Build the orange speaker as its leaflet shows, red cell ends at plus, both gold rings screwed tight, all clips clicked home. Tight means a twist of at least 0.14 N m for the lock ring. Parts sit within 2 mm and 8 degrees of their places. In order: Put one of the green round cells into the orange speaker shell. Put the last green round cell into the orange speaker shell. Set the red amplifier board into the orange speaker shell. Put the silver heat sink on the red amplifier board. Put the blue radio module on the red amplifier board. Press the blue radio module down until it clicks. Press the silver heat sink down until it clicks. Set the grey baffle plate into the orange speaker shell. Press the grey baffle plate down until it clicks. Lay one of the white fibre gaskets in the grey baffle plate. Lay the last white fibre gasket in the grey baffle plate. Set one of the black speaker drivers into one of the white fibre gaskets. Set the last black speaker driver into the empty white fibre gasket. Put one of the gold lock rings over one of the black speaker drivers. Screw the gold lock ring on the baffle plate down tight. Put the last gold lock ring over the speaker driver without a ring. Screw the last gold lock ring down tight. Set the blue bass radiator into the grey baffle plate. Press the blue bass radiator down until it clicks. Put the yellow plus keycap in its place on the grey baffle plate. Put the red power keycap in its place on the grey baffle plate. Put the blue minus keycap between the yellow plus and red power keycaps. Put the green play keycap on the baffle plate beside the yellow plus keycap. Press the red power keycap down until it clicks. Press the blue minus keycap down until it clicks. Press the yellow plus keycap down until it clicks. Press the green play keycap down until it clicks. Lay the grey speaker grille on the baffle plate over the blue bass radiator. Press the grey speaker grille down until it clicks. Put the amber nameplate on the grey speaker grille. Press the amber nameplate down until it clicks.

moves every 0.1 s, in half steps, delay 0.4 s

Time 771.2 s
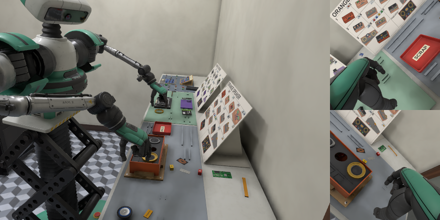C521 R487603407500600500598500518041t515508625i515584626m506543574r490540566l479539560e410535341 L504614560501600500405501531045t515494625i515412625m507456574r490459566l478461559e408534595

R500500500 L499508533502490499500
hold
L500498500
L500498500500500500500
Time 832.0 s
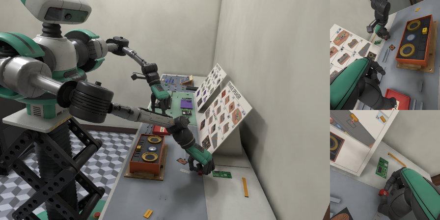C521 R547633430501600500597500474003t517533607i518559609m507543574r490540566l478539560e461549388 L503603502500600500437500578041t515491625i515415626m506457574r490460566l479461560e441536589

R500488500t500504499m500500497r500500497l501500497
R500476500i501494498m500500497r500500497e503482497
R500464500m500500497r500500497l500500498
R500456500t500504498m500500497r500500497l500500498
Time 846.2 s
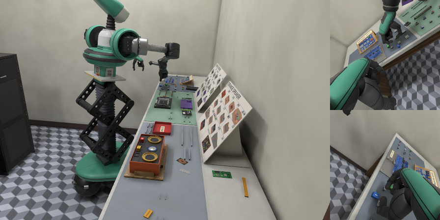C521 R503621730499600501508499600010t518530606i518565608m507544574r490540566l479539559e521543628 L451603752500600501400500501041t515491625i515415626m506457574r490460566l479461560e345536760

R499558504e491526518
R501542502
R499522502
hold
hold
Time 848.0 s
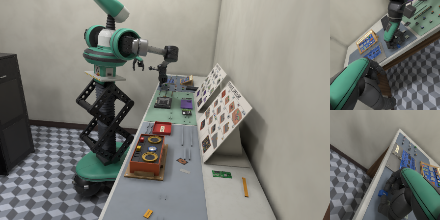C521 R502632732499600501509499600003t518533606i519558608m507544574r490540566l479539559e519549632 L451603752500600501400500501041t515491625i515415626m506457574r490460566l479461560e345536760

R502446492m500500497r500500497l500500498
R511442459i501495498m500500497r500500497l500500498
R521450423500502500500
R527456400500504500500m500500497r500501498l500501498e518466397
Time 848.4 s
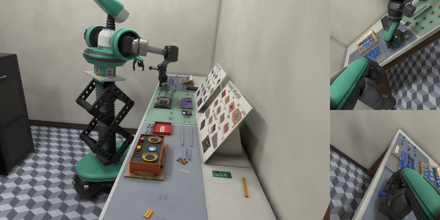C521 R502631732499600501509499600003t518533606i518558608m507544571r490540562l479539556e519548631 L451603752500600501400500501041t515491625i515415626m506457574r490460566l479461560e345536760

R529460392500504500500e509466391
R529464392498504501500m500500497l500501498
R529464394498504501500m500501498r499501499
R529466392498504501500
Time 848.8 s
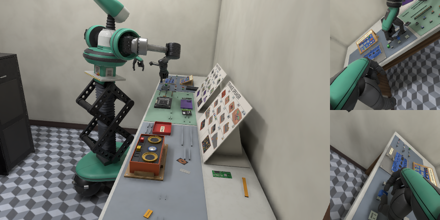C521 R505620724500600501510499600003t518533606i519558608m507544567r490540559l479540553e522542621 L451603752500600500400500501041t515491625i515415626m506457574r490460566l479461560e345536760

R529466392498504499500
R528466398498504499500m500500499r500501499l500501500
R523468407499504502500
R522474421
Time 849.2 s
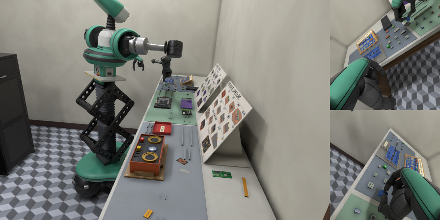C521 R511612701500600501513499599003t518533606i519558608m507544564r490541557l478541551e522536597 L452603752500600500400500501041t515491625i515415626m506457574r490460566l479461560e345536760

R517480438498502501500
R509490465
R503496488
hold
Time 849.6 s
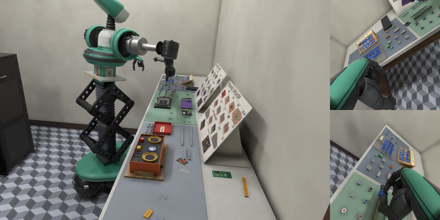C521 R516605682500600501516499599003t518534606i519558608m507545563r490542556l478542551e514536573 L451603752500600500400500501041t515491625i515415626m506457574r490460566l479461560e345536760

hold
hold
hold
Li500499500
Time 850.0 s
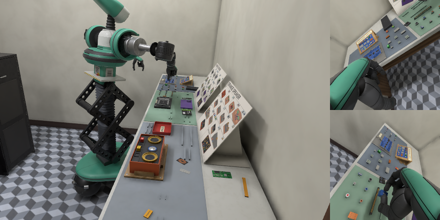C521 R519602672499600501517499599003t518534606i519558608m507545562r490542556l478542551e508536565 L451603752500600501400500501041t515491625i515415626m506457574r490460566l479461560e345536760

Lt500505500i500494500
Lt500512500i500487500
Lt500518499i500483499
Lt500516498i501486498
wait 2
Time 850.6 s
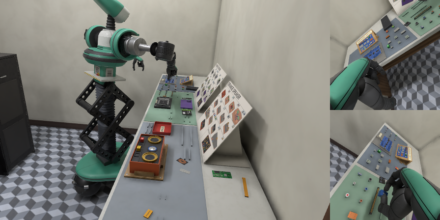C521 R519602672499600500517500599003t518534606i519558608m507545562r490542556l478542551e508536565 L451603752500600501400500501042t515492625i515413626m506457574r490460566l479461560e345536760

R500500500 Li500498499
hold
L504502499500496500500t500492502i499503501
L526508497500484500500t500486501i499508500
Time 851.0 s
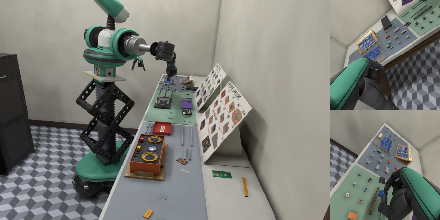C521 R519602672499600500517500599003t518534606i519558608m507545562r490542556l478542551e508536565 L451603752500600501400500501069t515511623i515396624m506457574r490460566l479461560e345536760

L550514493500470500500t500485500i500511500
L569518490500458500500t500488495i500510497
L577520490500452500500t500490489i500510489
L580522489500450500500t501489484i501512483
L580522489500450500500t501490487i501511486
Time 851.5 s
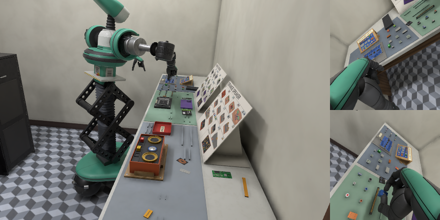C521 R519602672499600500517500599003t518534606i519558608m507545562r490542556l478542551e508536565 L452603752500600500400500498066t515508624i515400625m506457574r490460566l479461560e347535761

L580520487502450499500t501489492i502510492
L580520487502450499500t500489497i501510498e623512496
L578522486501450498500t501489499i501510500e618514487
L578522488500450500500t501492500i500505500e616520476
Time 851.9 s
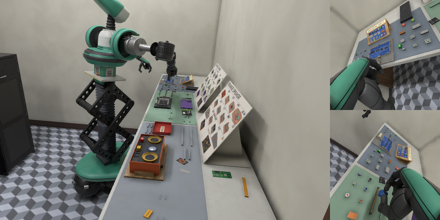C521 R519602672499600500517500599003t518534606i519558608m507545562r490542556l478542551e508536565 L467607750500600500405500469040t515491617i515416619m506457574r490460566l479461560e368535767

L578522488502452501500t500497500i500501500e613526467
L578520488502452501500t500499498i502507496m500500499r500500499l500499499e607528457
L574520487501454498500t499504500i500503500m500500501r499500500l501500500e601524449
L568520487500456500500t500499500e588524445
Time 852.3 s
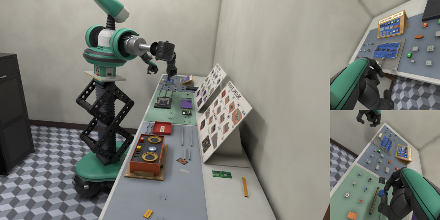C521 R519602672500600500517500599003t518534606i519558608m507545562r490542556l478542551e508536565 L486612747500600500425500434017t517476607i517431608m506457574r490460566l479461560e393537767

L558518491502462501500t501491498i501507498m500500499r500500499l500500499
L550516491500468500500t501498500i500499500m500499500r500500501l500500501
L539514492501476498500t501500500m500500501l500500501
L530512496501482498500t500503501m500500501r500500501l500500501
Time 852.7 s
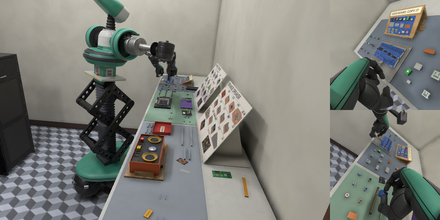C521 R519602672500600500517500599003t518534606i519558608m507545562r490542556l478542551e508536565 L502617744500600500452500412011t517472606i518437606m506457573r490460565l479461559e416543758

L515508498
hold
L500498500502500501500
hold
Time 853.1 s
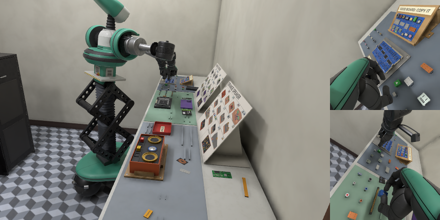C521 R519602672499600500517500599003t518534606i519558608m507545562r490542556l478542551e508536565 L513621742500600500474500403008t518469606i518437607m506456574r490460566l479461560e429548747

L500498500500500500500
L499506502
L498530506500502500500
L498552508500506500500
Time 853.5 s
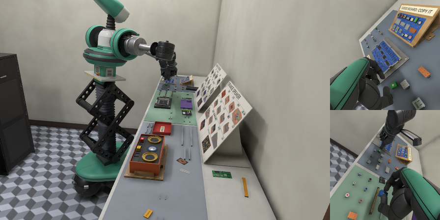C521 R519602672499600500517500599003t518534606i519558608m507545562r490542556l478542551e508536565 L515622742500600501479501402010t518470606i518435607m506456574r490460566l478461560e432549744

L498554506
L501540502
L500522500
hold
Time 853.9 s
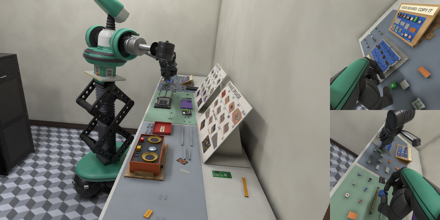C521 R519602672499600500517500599003t518534606i519558608m507545562r490542556l478542551e508536565 L515624742500600501478501402010t518470606i518435607m506456574r490460566l478461560e432550744

hold
hold
hold
hold
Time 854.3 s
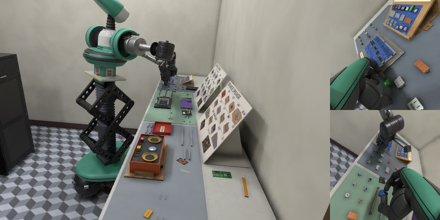C521 R519602672499600500517500599003t518534606i519558608m507545562r490542556l478542551e508536565 L515632743500600501476501403010t518470606i518435607m506456574r490460566l478461560e432555742

L501498502
hold
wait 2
Lt500495500i500505500
hold
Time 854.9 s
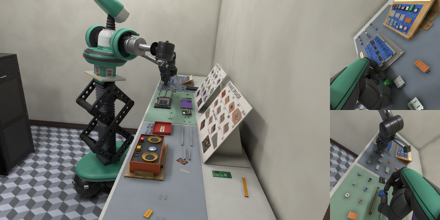C521 R519602672499600500517500599003t518534606i519558608m507545562r490542556l478542551e508536565 L515633743500600501476501403010t518470606i518435607m506456574r490460566l478461560e432555742

hold
Li501505500
Lt500499500i501505500
Lt500503500i500501500
Lt500500498i500501498m500500499r500500499l501500499
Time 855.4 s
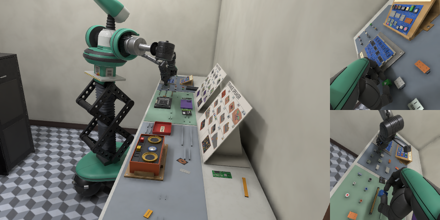C521 R519602672499600500517500599003t518534606i519558608m507545562r490542556l478542551e508536565 L515633743500600501476501403004t518466606i518439608m506457574r490460566l478461560e432555742

Lt500498498i500502498m500500497r500500497l501500497
L500496500t501496498i501504498e501490502
L500488500m500500497r500500497l501500497
L499470498t500496499i501505498m500500497r500500497l501500497
L498448499500502500500m500500497
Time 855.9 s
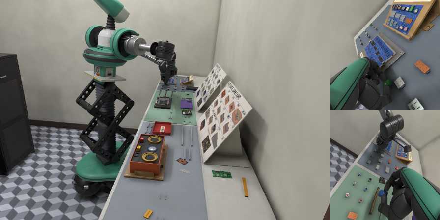C521 R519602672499600500517500599003t518534606i519558608m507545562r490542556l478542551e508536565 L515633743500600501476501403004t518468606i518442608m506457574r490460566l478461560e432555742

L472440505500518500500m500500497r500500497l500500498
L433446511500542500500m500500497r500500497l500500498
L400454516500560500500e379448595
L388460515498566499500m500500497r500499497l500499498e361446584
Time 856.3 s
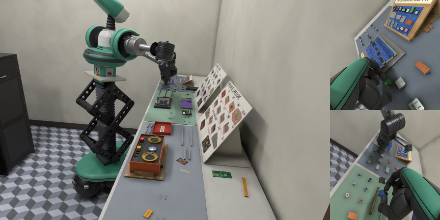C521 R519602672499600500517500599003t518534606i519558608m507545562r490542556l478542551e508536565 L515630743500600501476501403003t518467606i519442607m506456570r490460562l479461556e432553743

L384464514498568501500
L385464512499570502500
L387464513499570502500t500495497m500499498r500499499l500499499
L386464515499570502500
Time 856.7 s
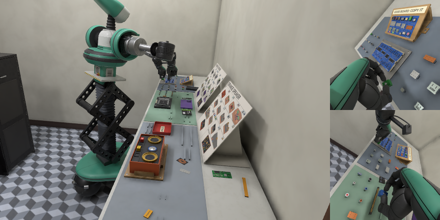C521 R519602672499600500517500599003t518534606i519558608m507545562r490542556l478542551e508536565 L504619745501600501452501412003t518467607i519442607m506456567r490460559l479461553e417544757

L389466513498568501500e338478487
L395468513498564499500r499499499l500499499
L412472511498556499500
L427478509498546499500
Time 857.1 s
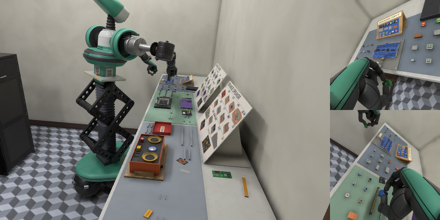C521 R519602672499600500517500599003t518534606i519558608m507545562r490542556l478542551e508536565 L480611748500600501416501445003t518467607i519442607m507456564r490459557l479460552e384536768

L453484506500532500500
hold
L496498501
Rt501504499i501494497r500501499
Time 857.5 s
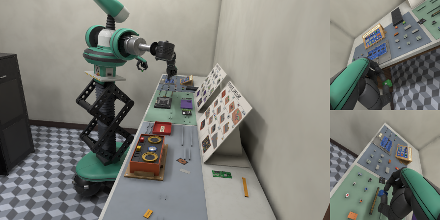C521 R519602672499600500517500599003t518534606i519558608m507545562r490542556l478542551e508536565 L460605751500600501401500483003t518467606i519442608m507455563r490458556l478459551e353534764

L500500500
R494502523
R481508561
R472512594500498500500e556486598
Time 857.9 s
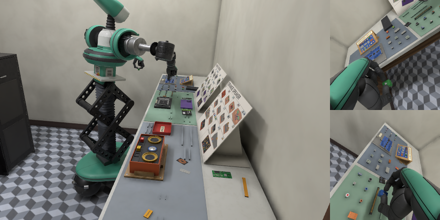C521 R519602672499600500517500599003t518534606i519558608m507545562r490542556l478542551e508536565 L452602752500600501400500501003t518467606i519442608m507455563r490458556l478458551e345535760

R470514610501496498500e555484617
R468512616e546490620
R466514615502498501500e533502623
R468512611502498501500e521504620
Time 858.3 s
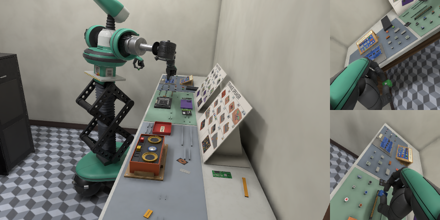C521 R517603677499600500517500599003t518533607i519557608m507545562r490543556l478542551e512536571 L452602751500600501400500501003t518467606i519442608m507455563r490458556l478458551e345535760

R470512604e510506615
R475510593501498498500t499505497i500496498e502508600
R479506577e495508578
R487504548502498499500e495506550
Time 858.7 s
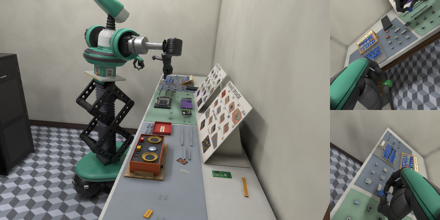C521 R511606701499600500515500599003t518532608i519557608m507545562r490543556l478542551e522534596 L452603752500600501400500501003t518467606i519442608m507455563r490458556l478458551e346535760

R495502519
R499500502502500501500
hold
hold
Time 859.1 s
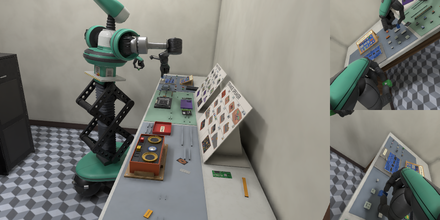C521 R505608721500600499513501599003t518533607i518557608m507545562r490543556l478542551e523535618 L452603752500600501400500501003t518467606i519442608m507455563r490458556l478458551e345536760

B500499497
B499496489
B496490477
B494485465
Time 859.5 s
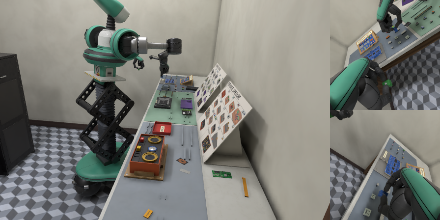C521 R504609723499600501513500599003t517533607i518557608m507545562r490543556l478542551e523535620 L452603752500600501400500501003t518467606i519442608m507455563r490458556l478458551e345536760

B492480454
Rt501506496i501496498 B491476444
B489473435
B488471429
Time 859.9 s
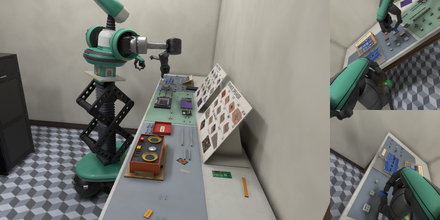C521 R506609721500600500515500599003t517533607i518557608m507545562r490543556l478542551e522535615 L455603750500600501400500503003t518467606i519442608m507455563r490458556l478458551e350536760

B487469424
B486467421
B486466419
B486467420
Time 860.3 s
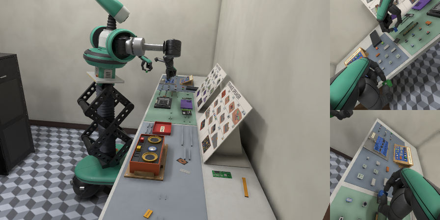C521 R520609692500600501531500595003t518533607i519558608m507545562r490543556l478542551e519535587 L475603730500600501402500520003t518467606i519442608m507455563r490458556l478458551e371536758

B487468423
B487470427
B489472433
B490475441
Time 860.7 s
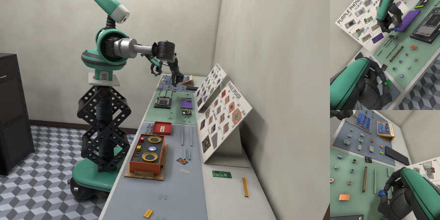C521 R532609651500600501552499586003t518533606i519558608m507545562r490543556l478542551e506535549 L496603698500600501409500542003t518467606i519442608m507455563r490458556l478458551e401536749

B492479450
B493483460
Rt500504497 B496488471
B498493483
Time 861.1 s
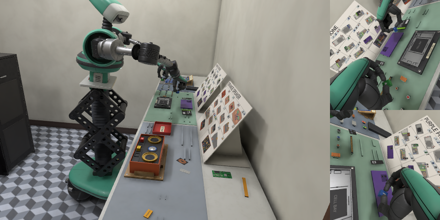C521 R533609615500600501567499574003t518533606i519558608m507545562r490543556l478542551e486535517 L507603668501600501419500558003t518467606i519442608m507455563r490458556l478458551e427536735

B500497492
B501496491
B504492482
B506487469
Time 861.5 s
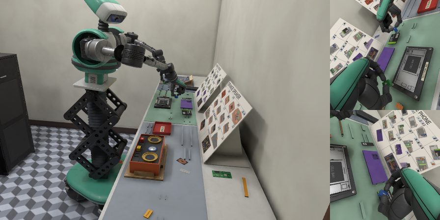C521 R530609588500600501577499563003t518533606i519558608m507545562r490543556l478542551e472535500 L512602644501600501428500570003t518467606i519442608m507455563r490458556l478458551e440536724

B508482457
B510477447
B511474438
B512471431
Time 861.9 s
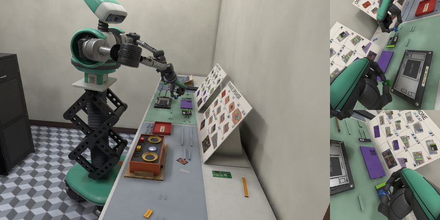C521 R530608582500600500580500561003t518534606i519558608m507545562r490543556l478542551e469535496 L514603639501600500431501572003t518467606i519442608m507455563r490458556l478458551e445536721

B512469425
B513467422
B514466420
B514466420
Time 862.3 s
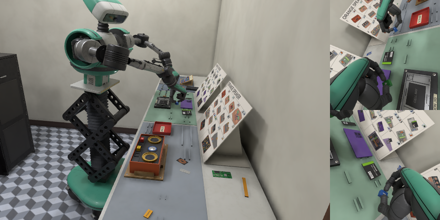C521 R529609554500600501588500548003t518534606i519558608m507545562r490543556l478542551e456535478 L522603613501600500442500582003t518467606i519442608m507455563r490458556l478458551e466536704

B513467421
B512469425
B512471431
B511474438
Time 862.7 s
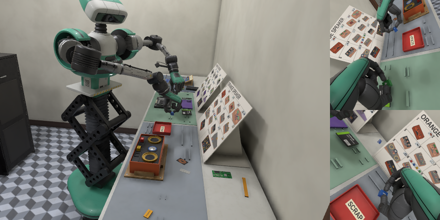C521 R520609514500600501596499527003t518534606i519558608m507545562r490543556l478542551e432535456 L526603573501600500462500592003t518467606i519442608m507455563r490458556l478458551e492536674

B510478446
B508482456
B506486467
B504491479
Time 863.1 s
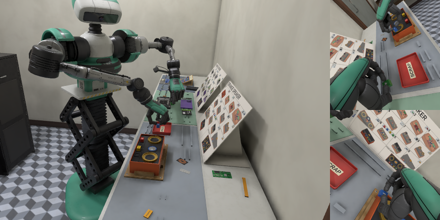C521 R505609481500600501600499508003t518534606i519558608m507545562r490543556l478542551e404535440 L522603537501600500481500598003t518467606i519442608m507455563r490458556l478458551e510536640

B502496490
hold
hold
hold
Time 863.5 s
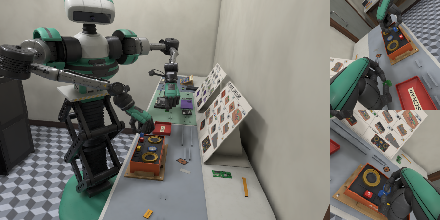C521 R488609457501600501600499492003t518534606i519558608m507545562r490543556l478542551e385535434 L514603510501600500497500600003t518467606i519442608m507455563r490458556l478458551e518536617

hold
hold
R502520501500502500500
R508538502500504500500
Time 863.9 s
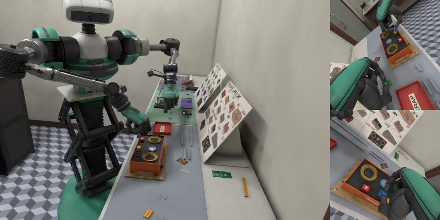C521 R486609455501600501600499490003t518534606i519558608m507545562r490543556l478542551e383535433 L513603507501600500498500600003t518467606i519442608m507455563r490458556l478458551e518536614

R508542502
R506532500500502500500
R504518501500502500500
hold
